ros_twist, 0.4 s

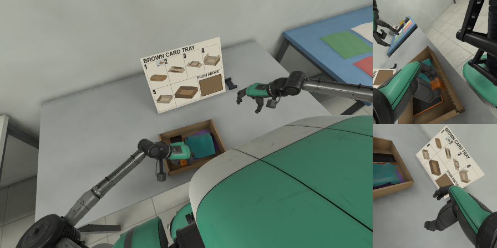R 402 -305 974, 0 0 -100, 91 42 0, 72, tips 15 4 124, 24 90 125, 6 90 125, -10 40 66, -21 39 60. L 322 50 867, -1 -2 -100, 14 99 -2, 23, tips 15 -28 124, 24 -65 125, 6 -66 125, -10 -43 56, -22 -42 51. Base. Camera 79 112 1601, 48 -18 -86, -40 -91 -4

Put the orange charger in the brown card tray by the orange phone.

right_twist: {linear: {x: 0.000, y: 0.000, z: 0.000}, angular: {x: 0.00, y: 0.00, z: 0.00}}
right_gripper: {position: 0.072}
right_thumb: {thumb_x: 0.000, thumb_y: 0.000, thumb_z: 0.000}
right_index: {index_x: 0.000, index_y: 0.000, index_z: 0.000}
right_middle: {middle_x: 0.000, middle_y: 0.000, middle_z: 0.000}
right_ring: {ring_x: 0.000, ring_y: 0.000, ring_z: 0.000}
right_little: {little_x: 0.000, little_y: 0.000, little_z: 0.000}
left_twist: {linear: {x: -0.001, y: 0.000, z: -0.038}, angular: {x: 0.00, y: 0.00, z: 0.00}}
left_gripper: {position: 0.008}
left_thumb: {thumb_x: 0.000, thumb_y: 0.000, thumb_z: 0.000}
left_index: {index_x: 0.000, index_y: 0.000, index_z: 0.000}
left_middle: {middle_x: 0.000, middle_y: 0.000, middle_z: 0.000}
left_ring: {ring_x: 0.000, ring_y: 0.000, ring_z: 0.000}
left_little: {little_x: 0.000, little_y: 0.000, little_z: 0.000}
cmd_vel: {linear: {x: 0.000, y: 0.000}, angular: {z: 0.000}}
